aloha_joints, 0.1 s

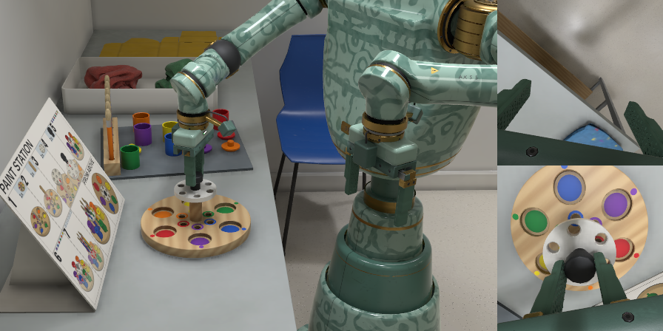R joints 57 17 -58 84 96 -126 148, 494 -96 133, 1 0 -100, 78 63 1, 33. L joints 97 73 -93 113 125 -108 74, 410 370 272, 1 0 -100, 0 100 0, 110. Torso joints 398. Base. Camera 1136 1109 843, -49 -75 -45, -84 54 1
[1.701, 1.274, -1.626, 1.966, 2.182, -1.884, 1.294, 1.00, 0.991, 0.297, -1.020, 1.459, 1.670, -2.196, 2.583, 0.30, 0.398, 0.000, 0.000, 0.000]

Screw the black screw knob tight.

[1.703, 1.274, -1.626, 1.968, 2.184, -1.886, 1.296, 1.00, 0.991, 0.300, -1.020, 1.466, 1.675, -2.198, 2.872, 0.25, 0.397, 0.000, 0.000, 0.000]
